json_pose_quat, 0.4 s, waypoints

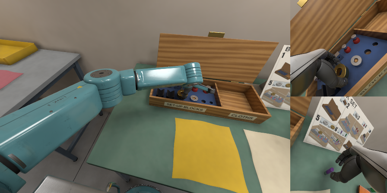R 513 -602 85, 3 -2 -100, 81 -58 3, 34, tips 15 22 124, 21 71 125, 4 72 125. L 593 -94 62, 2 0 -100, -100 9 -2, 45, tips 15 -16 124, 21 -76 125, 4 -77 125. Base. Head 12 48. Camera 149 17 492, 66 14 -74, 21 -98 0
{"right": {"position": [0.513, -0.602, 0.085], "rotation": [0.014, 0.888, 0.459, 0.008], "gripper": 0.034, "thumb": [0.015, 0.022, 0.124], "index": [0.021, 0.071, 0.125], "middle": [0.004, 0.072, 0.125]}, "left": {"position": [0.593, -0.094, 0.062], "rotation": [0.007, -0.674, 0.739, -0.006], "gripper": 0.045, "thumb": [0.015, -0.016, 0.124], "index": [0.021, -0.076, 0.125], "middle": [0.004, -0.077, 0.125]}, "base": [0.000, 0.000, 0.000], "head": [0.211, 0.836]}

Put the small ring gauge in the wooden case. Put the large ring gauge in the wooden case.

{"right": {"middle": [0.004, 0.071, 0.125]}, "left": {"position": [0.593, -0.095, 0.058], "gripper": 0.031, "thumb": [0.017, -0.036, 0.120], "index": [0.020, -0.065, 0.123], "middle": [0.005, -0.068, 0.123]}}
